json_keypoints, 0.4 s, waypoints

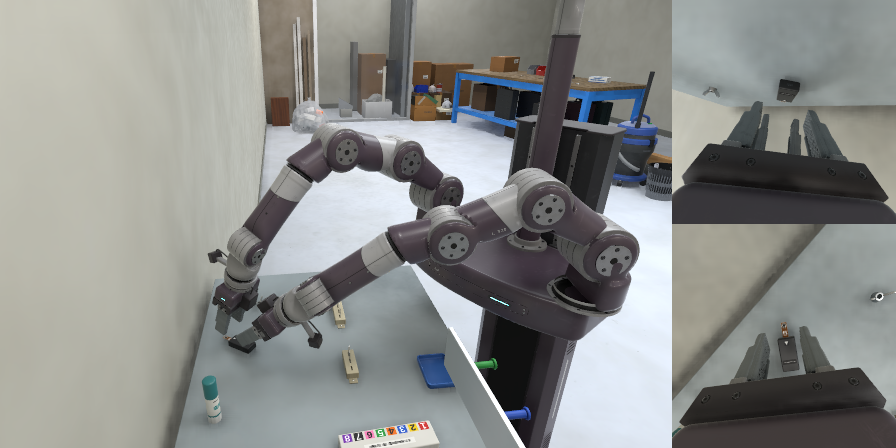R 569 -342 861, 14 -31 -94, -92 -40 -1, 43. L 541 -281 859, 30 -70 -65, 92 40 0, 58. Base. Camera 872 458 1467, -56 -72 -41, -79 61 -1
{"right": {"points": [551.8, -305.2, 973.5, 597.6, -329.6, 860.8, 539.8, -355.0, 860.5]}, "left": {"points": [505.0, -197.3, 936.6, 576.7, -265.6, 858.4, 505.2, -296.6, 858.7]}, "base": [0.0, 0.0, 0.000]}

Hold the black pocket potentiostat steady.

{"right": {"points": [555.5, -314.5, 943.9, 601.0, -339.2, 831.1, 542.9, -364.0, 830.8]}, "left": {"points": [512.1, -210.3, 900.7, 584.3, -279.1, 823.4, 512.7, -310.1, 823.5]}, "base": [0.3, 0.0, 0.000]}
